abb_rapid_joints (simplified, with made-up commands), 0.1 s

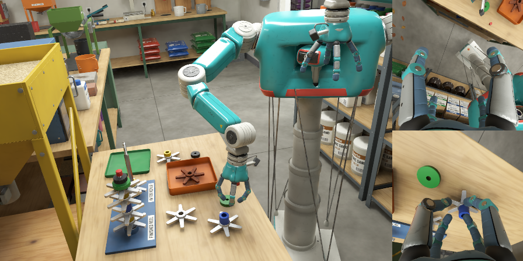R joints 61 46 -75 78 66 -73 46, 536 -292 929, 13 -13 -98, 99 3 13, 34, tips 0 -23 123, 24 0 123, 0 24 123, -24 0 123. L joints 111 24 -68 75 -70 101 -13, 419 -17 1305, 0 0 -100, 0 -100 0, 126, tips 0 73 123, 73 0 123, 0 -73 123, -73 0 123. Torso joints 592. Base. Camera 1358 -209 1597, -87 -19 -46, -17 98 -8
T_ROB_R: MoveAbsJ [61.0,45.7,-74.5,78.0,66.2,-73.3,46.5], v10, fine, tool0;
T_ROB_R: g_MoveTo 34.3;
T_ROB_R: Set_thumb [0.0,-23.5,123.3];
T_ROB_R: Set_index [23.6,0.0,123.1];
T_ROB_R: Set_middle [0.0,24.2,123.4];
T_ROB_R: Set_ring [-24.2,0.0,123.3];
T_ROB_L: MoveAbsJ [110.8,24.3,-68.4,74.9,-70.1,100.9,-12.9], v10, fine, tool0;
T_ROB_L: g_MoveTo 126.1;
T_ROB_L: Set_thumb [0.0,72.7,123.1];
T_ROB_L: Set_index [72.8,0.0,123.1];
T_ROB_L: Set_middle [0.0,-72.8,123.1];
T_ROB_L: Set_ring [-72.8,0.0,123.1];
Set_torso [592.5];
Set_base [0.0,0.0,0.0];

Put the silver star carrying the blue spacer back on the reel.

T_ROB_R: MoveAbsJ [61.3,42.7,-74.6,75.2,65.5,-73.2,46.7], v150, fine, tool0;
T_ROB_R: g_MoveTo 34.0;
T_ROB_R: Set_index [23.7,0.0,123.1];
T_ROB_R: Set_middle [0.0,23.8,123.3];
T_ROB_R: Set_ring [-24.6,0.0,123.2];
Set_base [0.2,0.0,0.0];
